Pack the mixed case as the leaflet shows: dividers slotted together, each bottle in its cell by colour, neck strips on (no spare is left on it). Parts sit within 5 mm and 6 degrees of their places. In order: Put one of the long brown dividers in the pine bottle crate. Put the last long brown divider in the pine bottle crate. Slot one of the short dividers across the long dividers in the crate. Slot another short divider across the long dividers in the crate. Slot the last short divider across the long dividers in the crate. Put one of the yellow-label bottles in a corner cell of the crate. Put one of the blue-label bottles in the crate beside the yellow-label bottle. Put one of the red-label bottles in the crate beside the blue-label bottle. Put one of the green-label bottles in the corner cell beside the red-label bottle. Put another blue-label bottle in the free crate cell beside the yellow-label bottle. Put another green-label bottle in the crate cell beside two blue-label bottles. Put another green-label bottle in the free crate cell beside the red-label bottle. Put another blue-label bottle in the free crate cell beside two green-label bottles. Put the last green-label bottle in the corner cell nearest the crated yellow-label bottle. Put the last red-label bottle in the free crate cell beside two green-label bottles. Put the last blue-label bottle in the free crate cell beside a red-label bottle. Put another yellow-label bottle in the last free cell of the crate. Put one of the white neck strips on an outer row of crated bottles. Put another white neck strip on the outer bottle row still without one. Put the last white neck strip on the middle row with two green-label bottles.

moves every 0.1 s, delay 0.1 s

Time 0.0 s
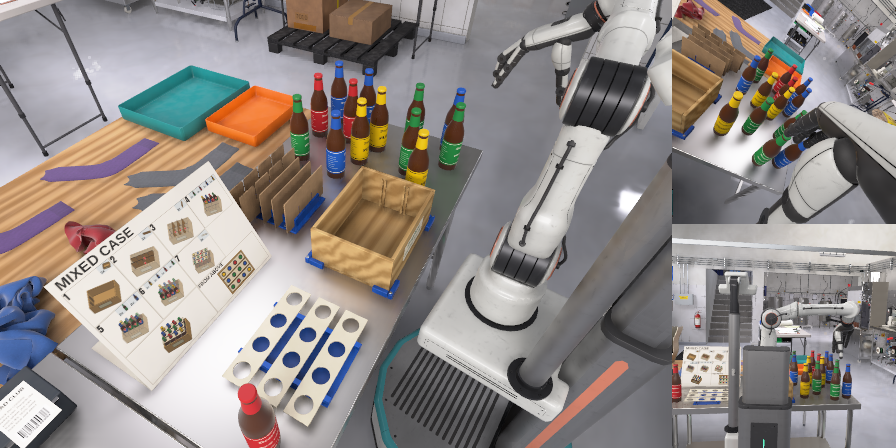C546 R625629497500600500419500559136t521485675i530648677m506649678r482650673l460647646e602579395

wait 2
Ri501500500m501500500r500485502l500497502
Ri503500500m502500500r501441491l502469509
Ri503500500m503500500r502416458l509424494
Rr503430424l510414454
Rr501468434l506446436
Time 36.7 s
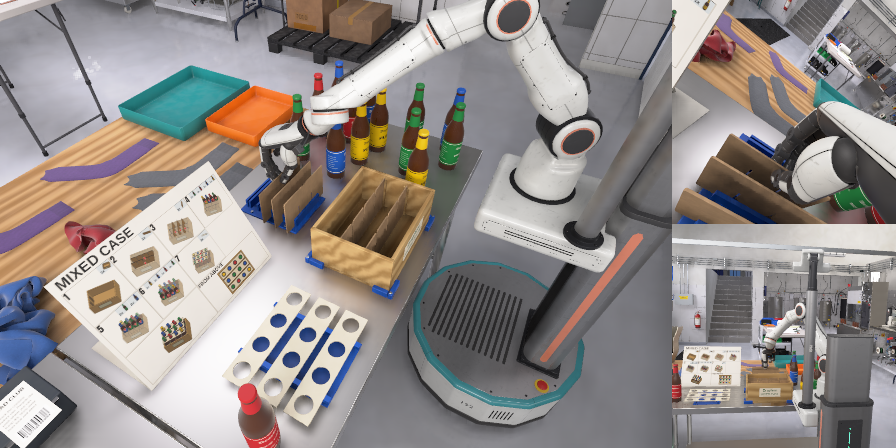C546 R462687481493600504413492548000t522557676i533576677m509576677r486557591l470555582e585570468

Ri498489496m499490495r500500496l501501496
Rt502521492r500500496
Rr499501496l500501497
Rr499501496l500501497
hold
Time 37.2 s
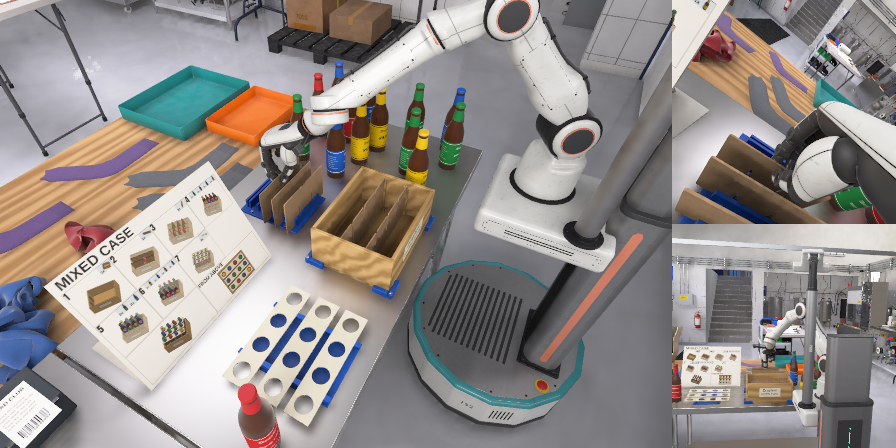C546 R462687481493600504413492548000t521557676i534576678m508576677r486557585l470557577e585570468

Rr500501496l500501497
hold
hold
R501487500r500502499l500501499
R501475500
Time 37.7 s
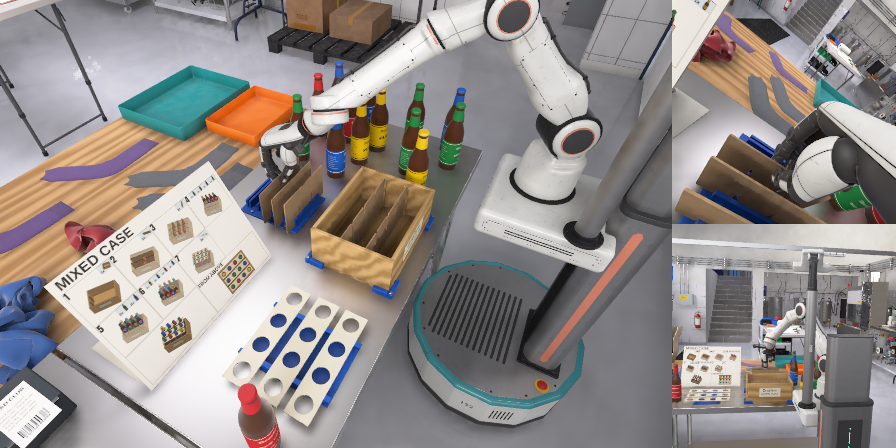C546 R462686481493600504413492548000t521557676i534576678m508576677r486558580l469558573e585570468

R501463500
R502457501r499502499
R501453500
R501456500
R501463500
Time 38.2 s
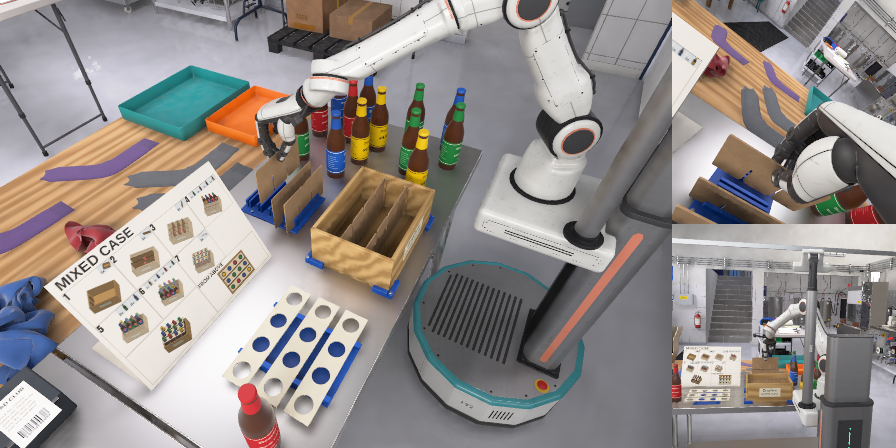C546 R462665481492600504413492548000t522557676i534576678m508576677r486561579l469559573e592565468

R502473500
R501485500
hold
hold
R502499501
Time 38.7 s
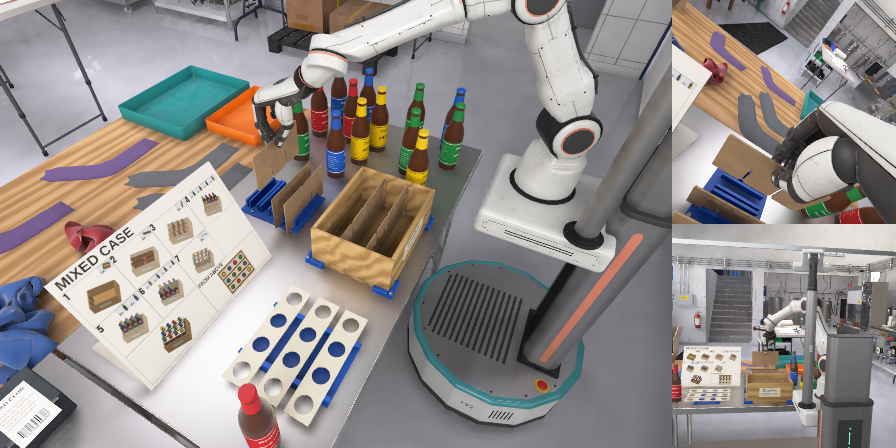C546 R462656481493600504413492548000t522557676i534576678m508576677r485561579l469559573e596563468

hold
hold
R508493494501494501500
R516488488501489501500
R522488484501485501500
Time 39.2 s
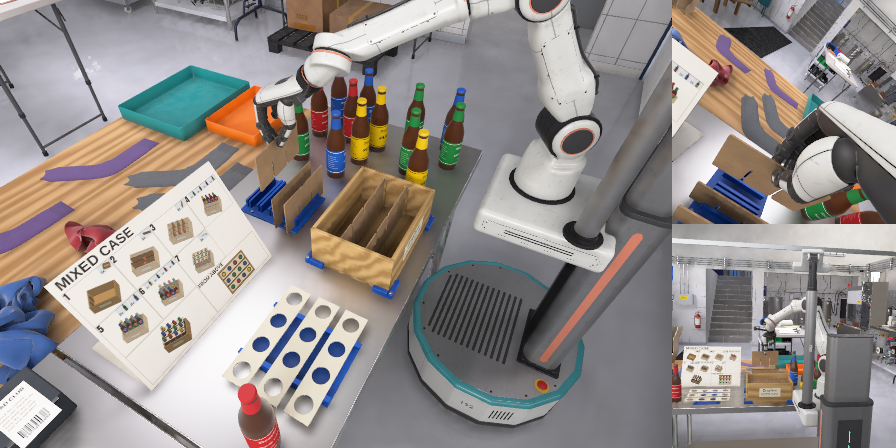C546 R464654479492600504410491542000t522557676i534576678m508576677r485561579l469559573e598562468

R524494482500483500500
R525497480500482500500
R524497480500482500500
R525498480500482500500
R525498481500482500500
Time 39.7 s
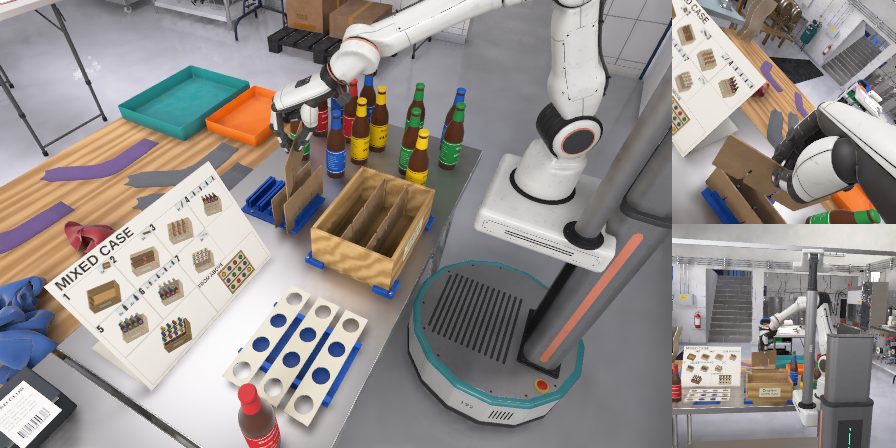C546 R476652468490599504401490511000t522557676i534576678m508576677r485561579l469559573e611555468

R526498481499482499500
R525498480499482499500
R524499480499482500500t501521492i497489495
R525499479499482500500
R525498480499482499500
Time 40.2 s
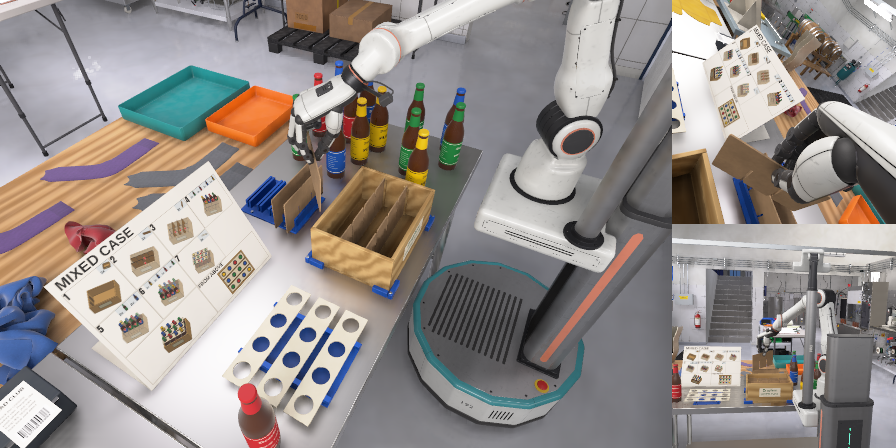C546 R488651458489599502403489480000t521557676i533575677m508576677r485561579l469559573e622552468

R526498480500481499500
R525498480500481500500
R525499480499482499500
R525498480499482499500
R524499481499482499500
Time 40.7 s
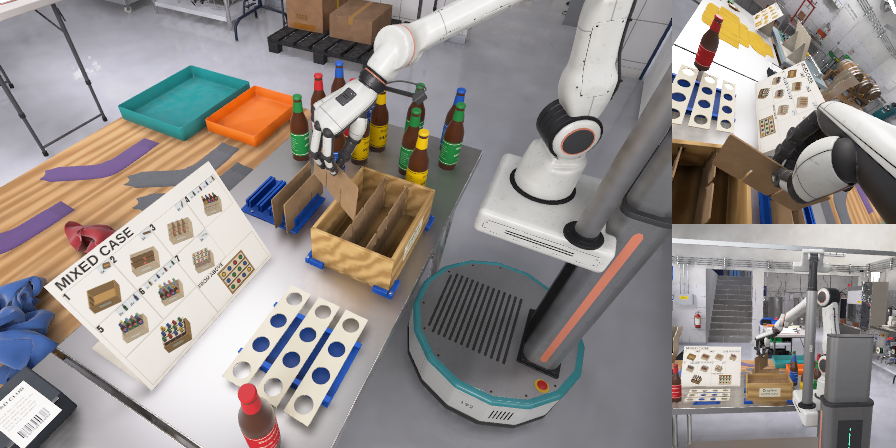C546 R503651446488599500417490445000t521557676i533575677m508576677r485561579l469559573e629550468

R524498481500482499500
R525499480500482499500
R525500480500482499500
R524502480500482499500
R521506483499484499500
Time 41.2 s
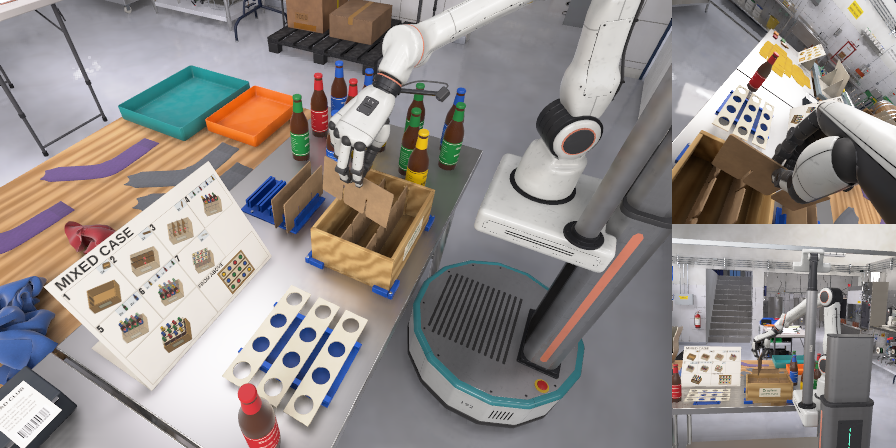C546 R515651436488599498437491423000t521557676i533575677m508576677r485561579l469559573e634550468

R517509487499487499500
R510507493499493499500
hold
hold
hold
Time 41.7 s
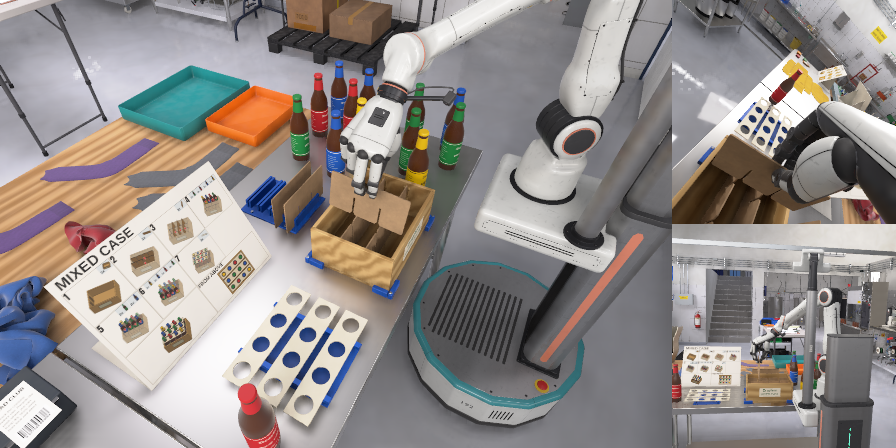C546 R522654430489599496452491413000t521557676i533575677m508576677r485561579l469559573e633550468

R501504499
R501509498501500500500
R501510499
R501508500
R501506501499500499500
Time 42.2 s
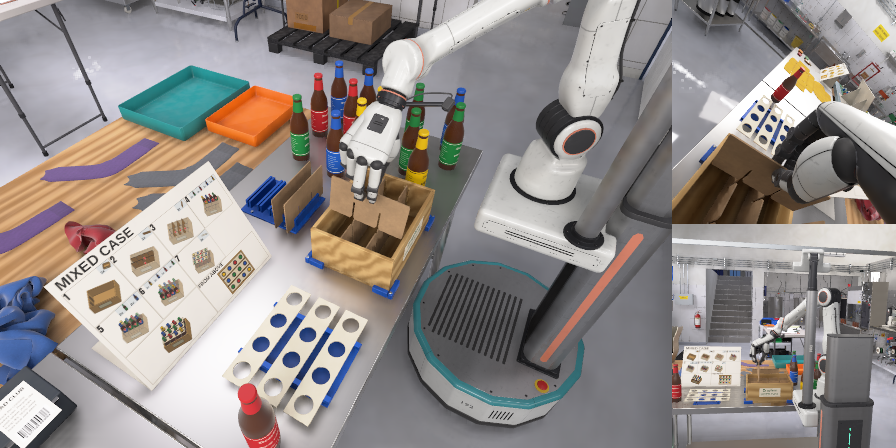C546 R522658429490599496452492412000t521557676i533575677m508576677r485561579l469559573e631550467

R501504501
R500502502499500498500
R499502502498500498500
R498504502498500497500
R498505502498500497500
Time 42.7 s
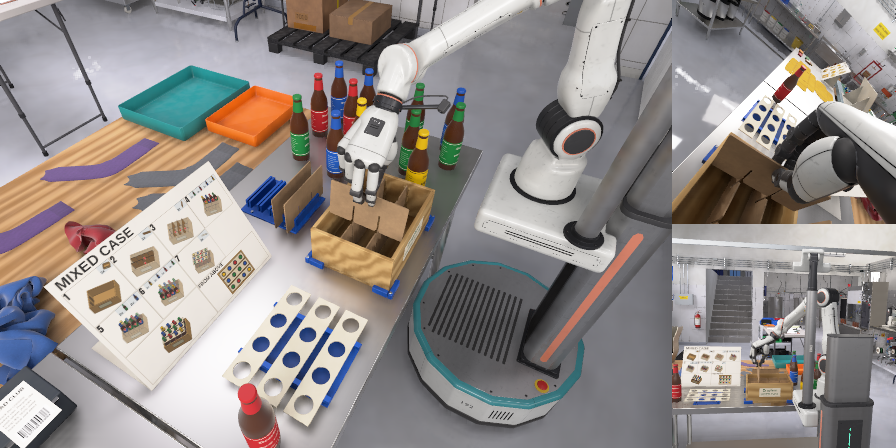C546 R521660429493600494452491413000t521557676i533576677m508576677r485561579l469559573e628551467

R498505502499500498500
R499506502499500499500
R500508502
R501509502
R501506501
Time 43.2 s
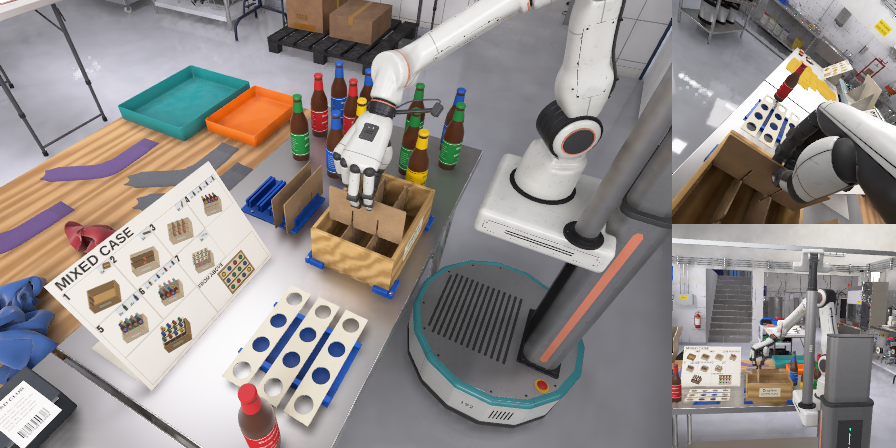C546 R520664430496600492452491413000t521557676i533575677m508576677r485561579l469559573e623552468

hold
hold
hold
R501512501
R501524501
R501532501
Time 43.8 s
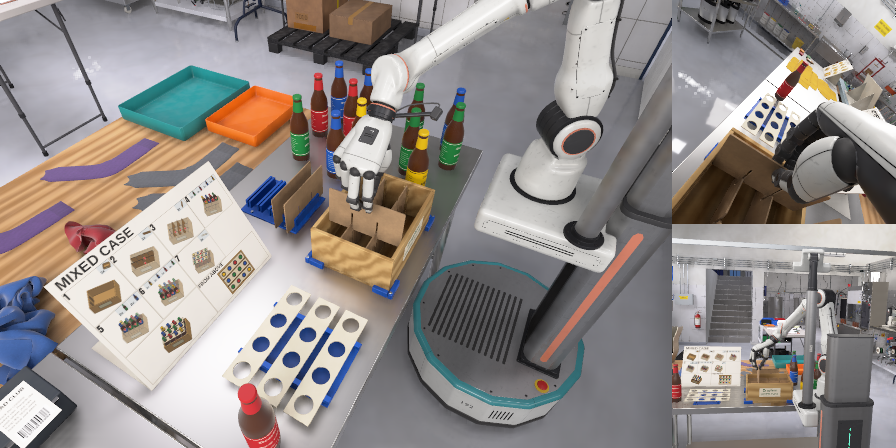C546 R520667430496600492452491413000t521557676i533575677m508576677r485561579l469559573e621552468

R501531501500500500500
R502529501
R502525501
R502519501
R501513501
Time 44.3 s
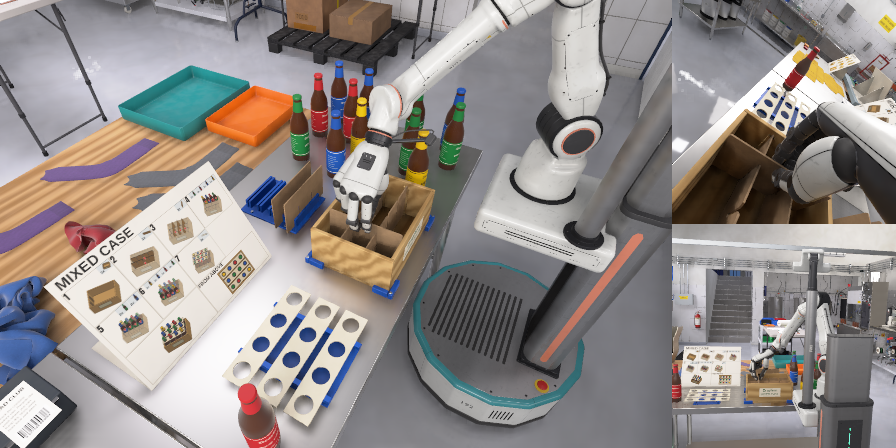C546 R520684430497600492452492413000t521557676i533575677m508576677r485561579l469559573e611555468

R501507501
hold
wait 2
Rt500511497i499494498m500495498
Rt500499500i500499500m500499500
Ri500501500m500501500
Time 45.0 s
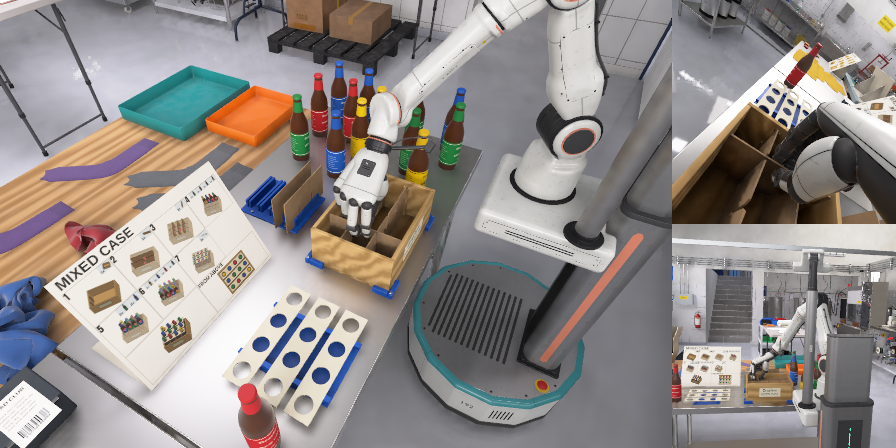C546 R520687430496600492452491413000t521557676i533576677m508576677r485561579l469559573e609556468

Rt500499500i500502500m500502500
Rt500499500i500503500m500503500
Rt500498500i500503500m500503500
Rt500497500i500503500m500503500
Rt500497500i500503500m500503500r500498503l501498503
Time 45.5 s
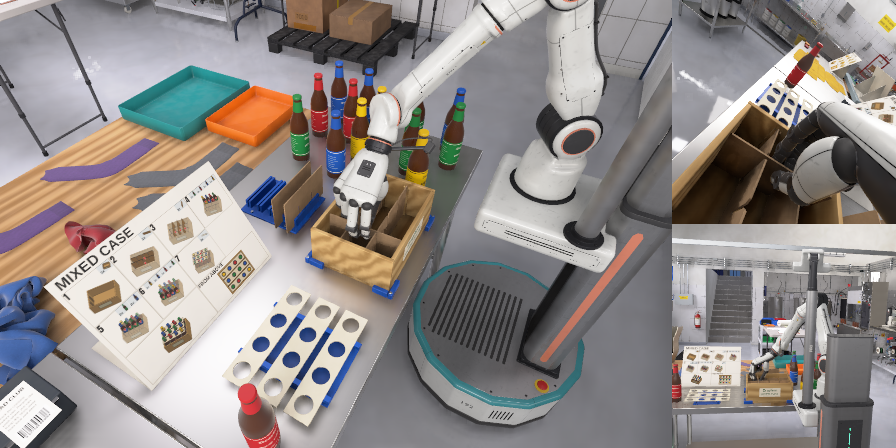C546 R520688430496600492452491413004t521554676i533579677m508579677r485561579l469559573e608556468

Rt500497500i500503500m500503500r501496505l501497504
Rr500497509l501497508
R501492500r500499506l500500505
R501479500m501501501r500500504l501500504
R499471503500502500500t501499501i500501501r500500503l501500502
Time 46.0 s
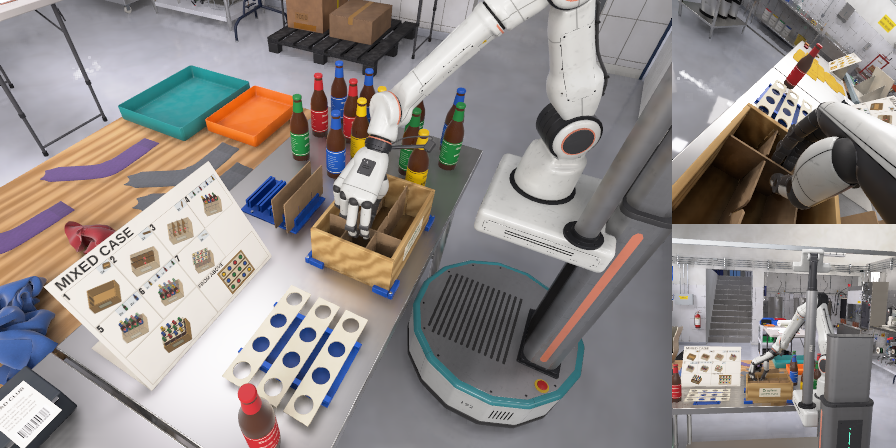C546 R520687430496600492452491413011t521550676i533583677m508583677r486558588l469556580e609556468

R495471506500506500500r500500503l500500502
R490477511500510500500r500500503l500500503
R485483515500514500500r500500503
R483487518500517500500
R483490518500518500500l501499501
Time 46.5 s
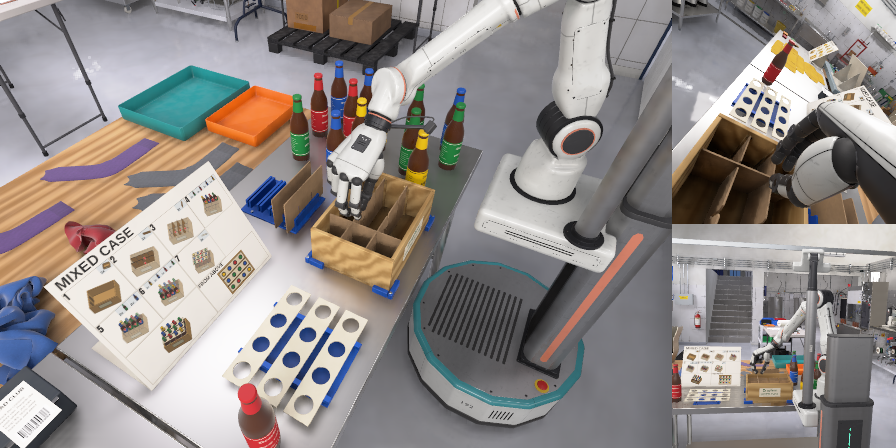C546 R514673435495600493437491423014t521549677i533584678m509584678r486558593l469556584e618553468

R482492518501517500500
R482492518501517500500
R482492518501518501500
R483492519501518501500
R483493519501518501500
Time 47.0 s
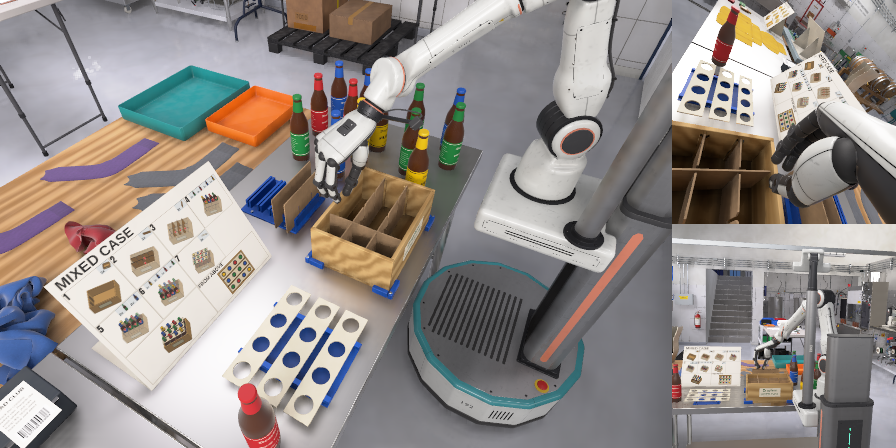C546 R504669445494600495415492449014t522549677i533584678m509584678r486557593l470555585e620552468

R482493518501517501500
R482493517501517500500
R483493517501517500500
R485494516502516501500
R486495515502514501500
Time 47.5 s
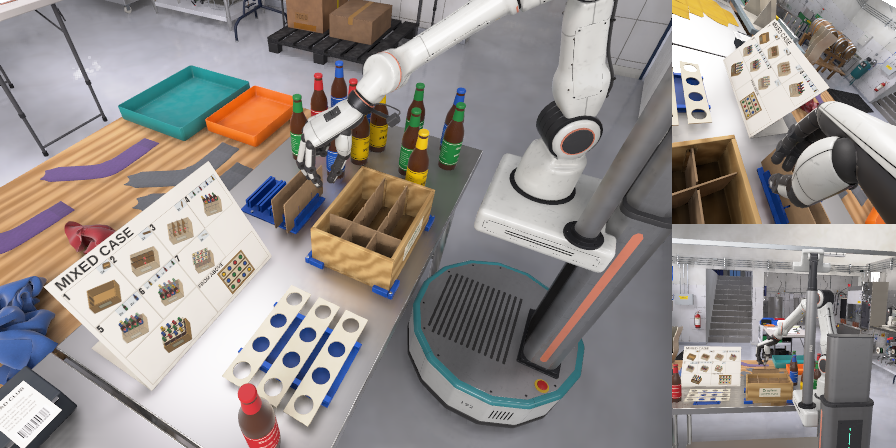C546 R494665455493600497403493479013t522549677i533584678m509584678r486557593l470555585e619553468

R486496514501513501500
R486497514501514500500
R487498514501514500500
R487498514502514501500
R485499517502515500500
